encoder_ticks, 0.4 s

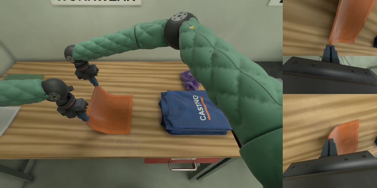R joints 91 -7 -110 74 94 -85 -100, 729 275 927, 0 -26 -97, 1 -97 26, 3. L joints 89 72 -113 137 78 -61 65, 493 274 927, 0 -26 -97, 0 -97 26, 4. Torso joints 747. Base. Head 0 48. Camera 142 9 1504, 66 -1 -75, 0 -100 1
3087,1963,795,2892,3116,1079,915,3,3066,2873,761,3609,2933,1359,2790,4,747,0,0,2048,2047,2595

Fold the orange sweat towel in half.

3085,1957,794,2885,3117,1076,914,0,3064,2877,761,3607,2937,1362,2781,1,747,0,0,2048,2047,2595
